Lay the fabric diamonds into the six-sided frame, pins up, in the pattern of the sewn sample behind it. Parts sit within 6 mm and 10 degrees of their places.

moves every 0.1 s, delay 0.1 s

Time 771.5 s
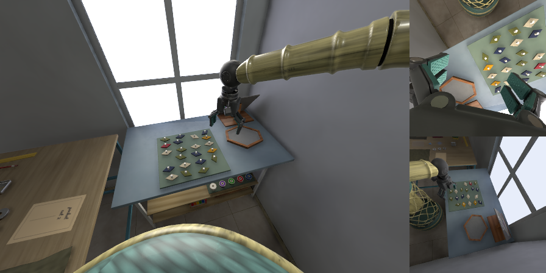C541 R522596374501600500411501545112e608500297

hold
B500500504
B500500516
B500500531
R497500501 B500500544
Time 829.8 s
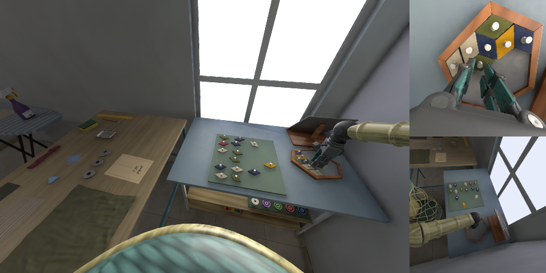C541 R656653369500600500544500590023e657532267

R481476505500491500500
R467481510500487499500e489486507
R454489513500485500500e486489515
R449495514500485500500e485493519
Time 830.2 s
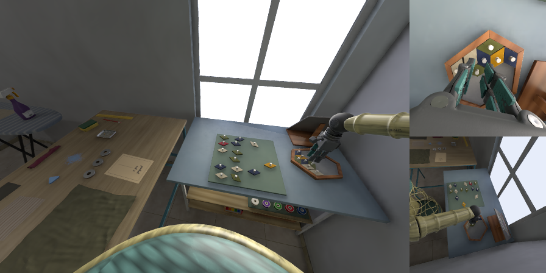C541 R645644372500600500530500595023e655526267

R448498514500485500500e485495520
R449499513500485500500e484497522
R448499514500485500500e483498523
R448500514500485500500e482499523
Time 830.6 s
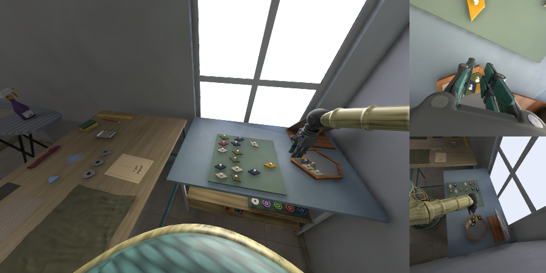C541 R623644378501600500507500600023e648524276

R448500514500485501500e481500523
R447500514500485501500
R447500514500485500500
R448500513500485500500
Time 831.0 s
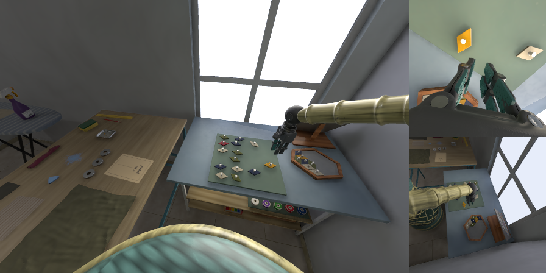C541 R599643384500600500484501599023e639523287

R448499513501485501500
R448500514501485501500e476503524
R448500514500485500500e472503526
R447501514500485500500e472505525
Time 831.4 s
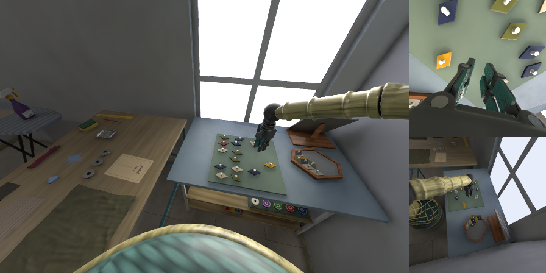C541 R576644391500600500462500592023e629525298

R449504513500486500500
R459508510500487500500
R471511508501488501500
R484511505501491501500
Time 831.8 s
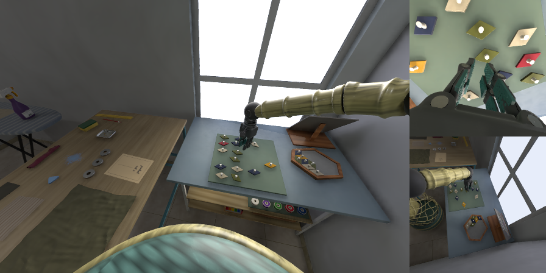C541 R557646396501600500443501582023e617528309

R492510502500495500500
R496505501
R499502500
hold
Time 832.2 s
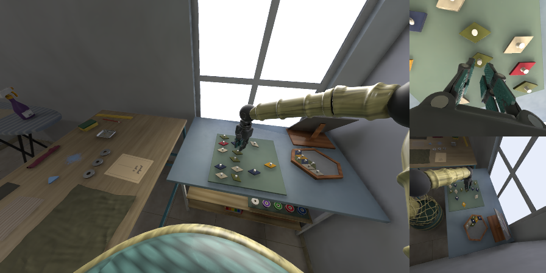C541 R553649397501600500437501578023e615532312

hold
hold
hold
R500504499
R500510499
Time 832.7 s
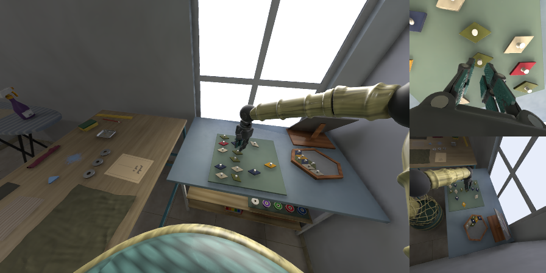C541 R553650397500600500437500578023e615532312

R500513500
R500511500
R500507500
R500503500
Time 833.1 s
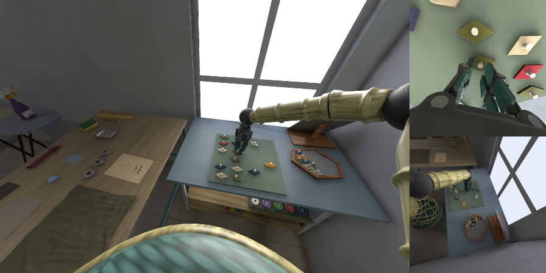C541 R553655397500600500437500578023e615535313

hold
R499500500500500500477
hold
hold
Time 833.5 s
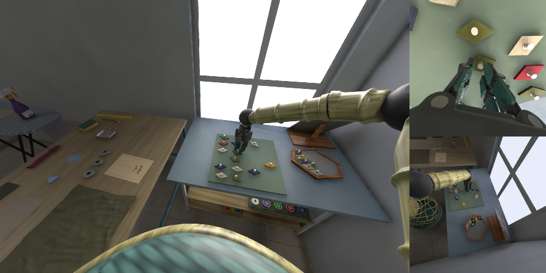C541 R553655397500600500437500578017e615535314

hold
R500499500
R500493500
R501486499e501490496
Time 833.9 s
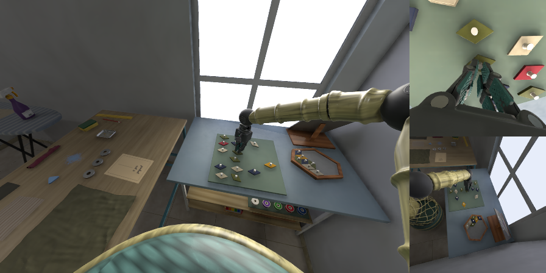C541 R553655397500600500437500578010e615535314

R506479499500504500500e503484492
R513474498500508500500
R526475497500511500500
R539480497500513500500
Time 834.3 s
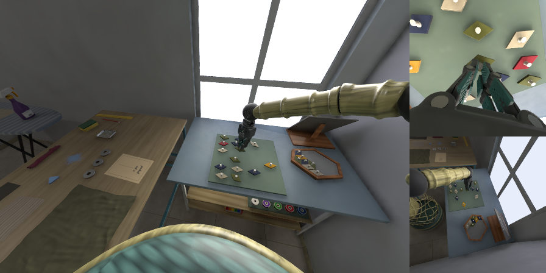C541 R558646396500600500444500583010e616530310

R547489496500513501500
R548495496500513500500e522496481
R549499496499513500500e519496482
R549500496499514500500
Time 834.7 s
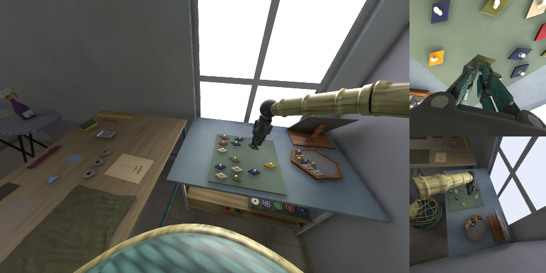C541 R578641394500600500462500593010e626526301

R550500496500514499500
R550500495500513499500
R549499496500513500500
R548500496500513500500
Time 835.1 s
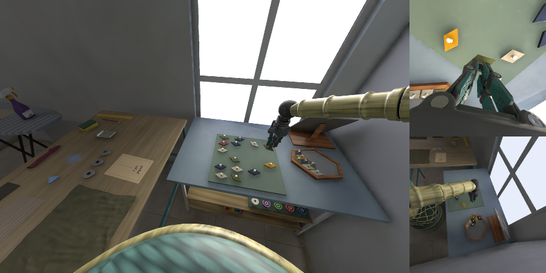C541 R600641392500600500482500598010e635526293

R548500496500513499500e514501486
R548500496500514499500e512501487
R548499496500514500500e513503486
R548500495500513500500e513504486
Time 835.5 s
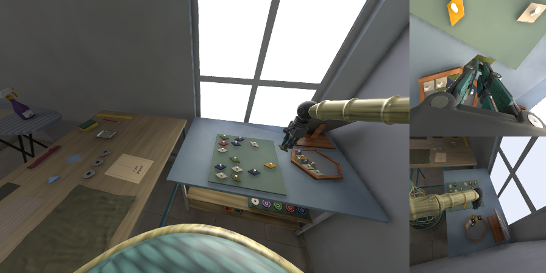C541 R622641390500600500503500600010e642528286

R549500495500513499500
R548501496500513499500
R547504496500513500500
R545509496500514500500
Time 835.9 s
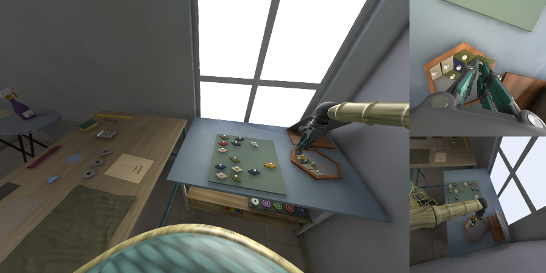C541 R644641388500600500523500597010e648530280

R535514496500513499500
R522516498500511499500
R510514499500507499500
R503511499500504499500
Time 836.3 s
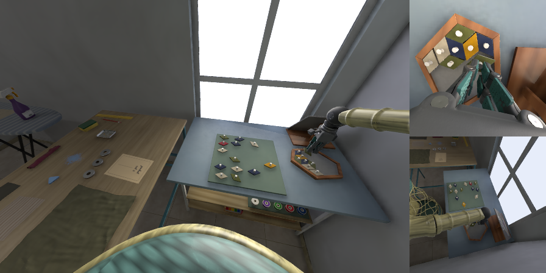C541 R657648387500600500541500591010e651536279

hold
R500501500
hold
hold
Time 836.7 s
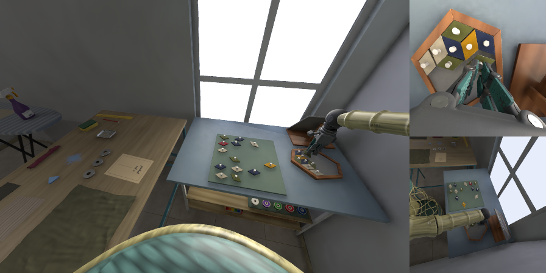C541 R658650387500600500543500590010e652537280

R498503501e498500503
R497506502e497501505
R497508501
R499509500
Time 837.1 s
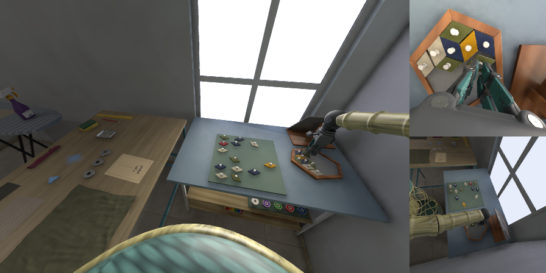C541 R657652387500600500543500590010e651538281

R497507499
R494504500
hold
R498500500500501500513
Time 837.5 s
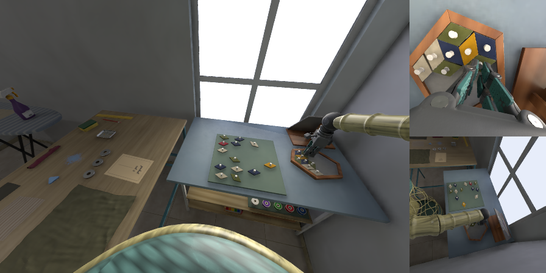C541 R656655387500600500543500590010e651539281

hold
hold
hold
R499498500
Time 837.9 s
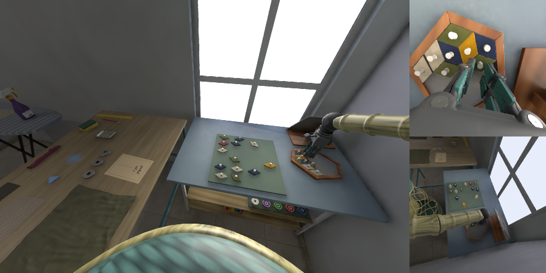C541 R656655387500600500544500590023e651539281

R499493500
R498487500500499500500
R492480498500497500500
R483476496500496500500
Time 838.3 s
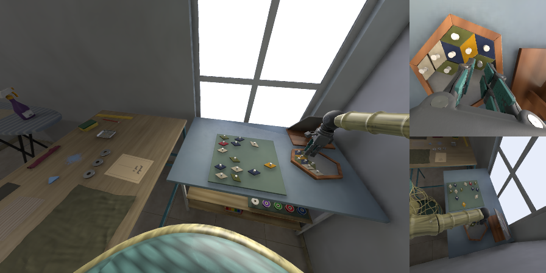C541 R655651387500600500542500591023e651538281

R469480494500494500500
R457488491500493500500e493480498
R451495490500492500500e491481500
R450498489499492500500e491485502
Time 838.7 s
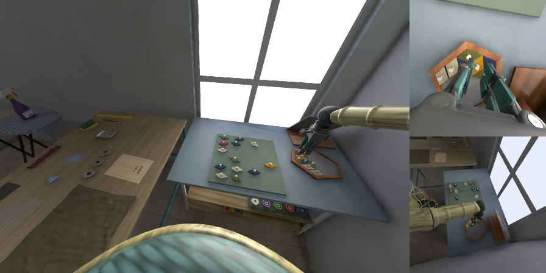C541 R640644384501600500534499594023e649529278

R450499489499493501500e490487504
R451499489500493501500
R451500489500492500500
R451499489500492500500
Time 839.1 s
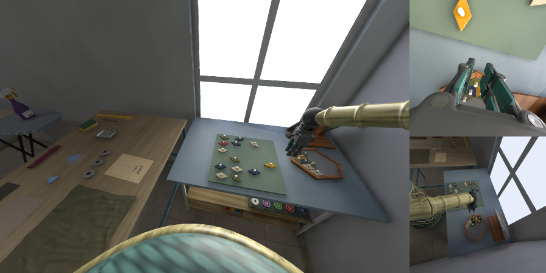C541 R618644379500600500522500597023e645522280

R451499490499493501500
R451500489499493501500
R451500489500492501500e483489511
R450500489500492500500e481489513
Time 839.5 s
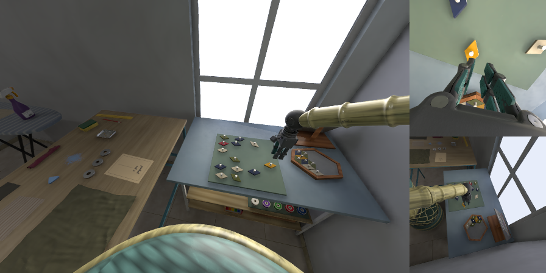C541 R597644374500600500511500599023e639518283

R450499489500493500500e482491513
R451500489500493501500e481493514
R451500489500492501500
R451500489500492500500
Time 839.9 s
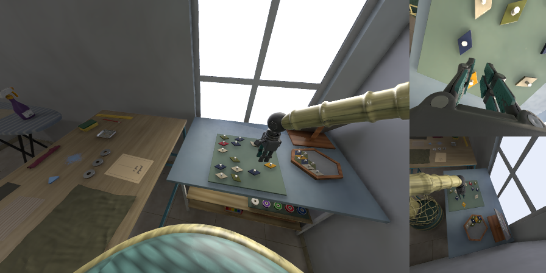C541 R575644370500600500499500600023e630513289

R451501490499493500500
R452504490499493501500
R462508492500493501500
R473511494500493501500e484502514
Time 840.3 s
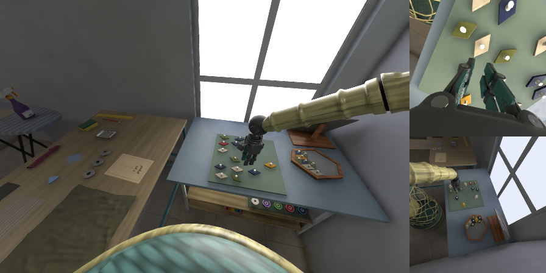C541 R554645365500600500488500599023e620511297

R485511496500495500500e489503510
R493510499e495505507
R497506500e499504503
Re501501500
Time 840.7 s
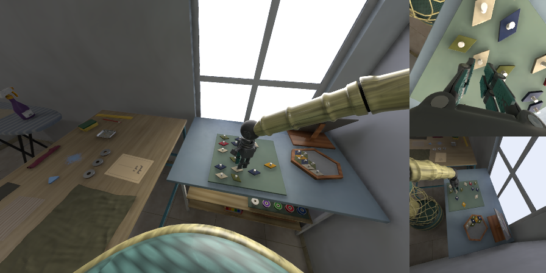C541 R548650364501600500482500598023e615513302

hold
hold
R501504500
R501509501
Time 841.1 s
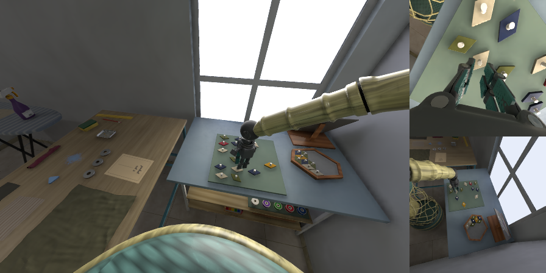C541 R548650364500600500482500598023e615513302

R500512501
R499511500
R500507499
R500503500
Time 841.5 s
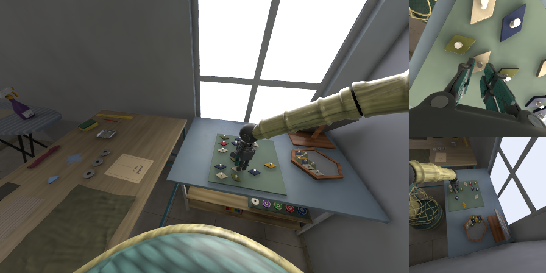C541 R548655364500600500482500598023e614516304

R500501500
hold
R500500500500500500477
hold
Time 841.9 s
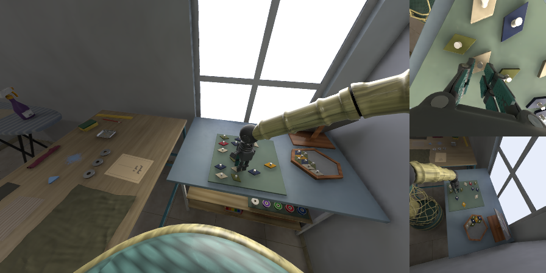C541 R548655364500600500482500598023e614516305

hold
hold
R499499500
R499494500
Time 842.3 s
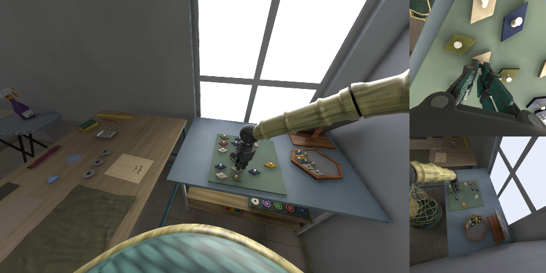C541 R548655364500600500482500598010e614516305

R501487500
R506478499e506487488
R513473499500501500500e511485482
R527475499500503500500e520488477
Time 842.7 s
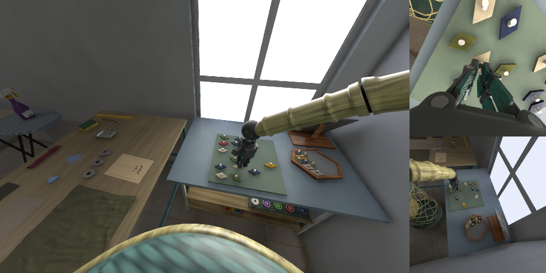C541 R550648364500600500482500598010e616513302

R540481498500503500500e528494473
R547490497500503500500e531499473
R550496497499503500500e529502475
R550499498499503500500e527504476
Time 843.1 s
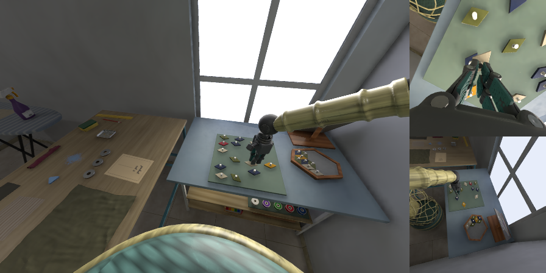C541 R567641363500600500487500599010e627510290

R550500498500503500500e526505475
R551501497500503499500
R551500497500503499500
R550500497500503499500
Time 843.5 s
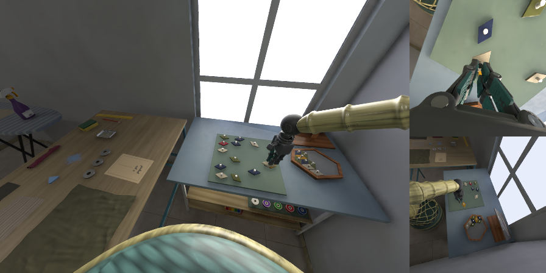C541 R590641362500600500491500600010e639512279

R550500498500503500500
R550500498500503500500
R550500497500503499500e516506480
R550500497500503499500e514506481
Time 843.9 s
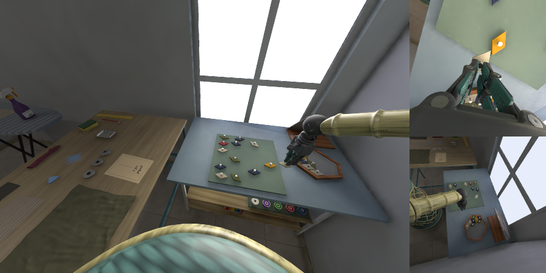C541 R613641360499600500496500600010e649517268

R550499498500503499500e515508481
R550500498500503499500e515510482
R550500498500503500500e513509483
R550501498500503500500
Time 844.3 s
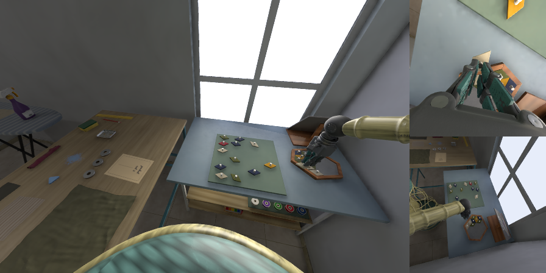C541 R635641359500600500501500600010e656521259

R550501497500503499500
R549504497500503499500
R547508498
R536514498500502499500
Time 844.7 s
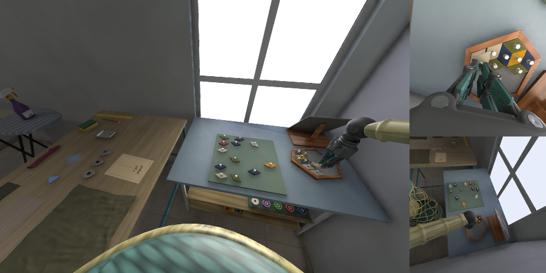C541 R658642358499600500505500600010e661526253

R523517499500503499500
R511514500
R503510500
R500504500
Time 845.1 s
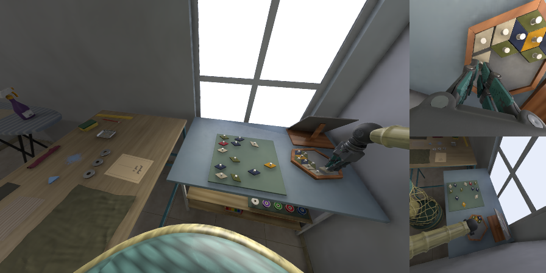C541 R667649357500600499508501600010e664532252

hold
hold
R500504501500501500500
R500508501
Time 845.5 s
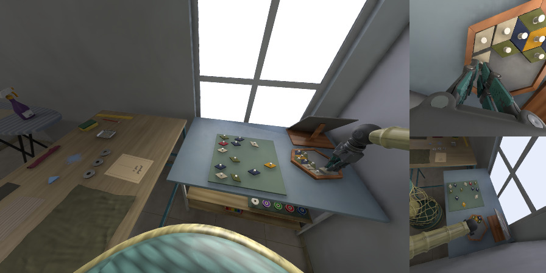C541 R667650357500600500508500600010e664533253

R499509501
R499508500
R497506498
R495503497
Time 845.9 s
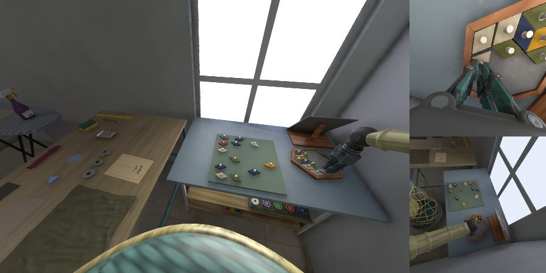C541 R667654358500600500509500600010e664534254

R496501499
R498501500500501500513
hold
hold
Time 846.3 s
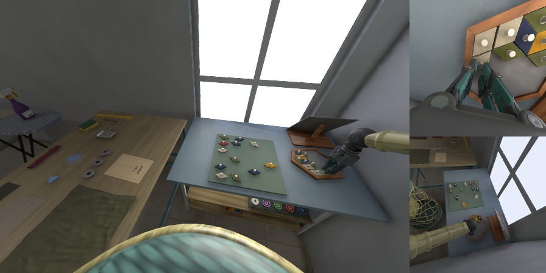C541 R666655357500600500509500600022e664535254

hold
R499498500
R499492500
R498486500e498491497
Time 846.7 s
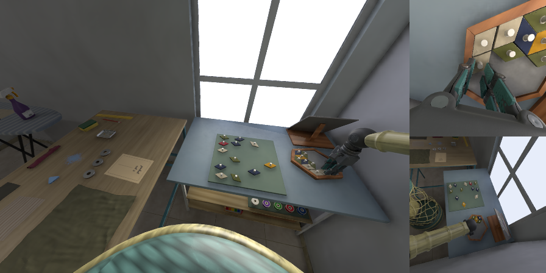C541 R666654357500600500509500600023e664534254

R490479500500501500500e496486497
R480476500500504500500e494482497
R465481500500505500500
R452489499500506500500
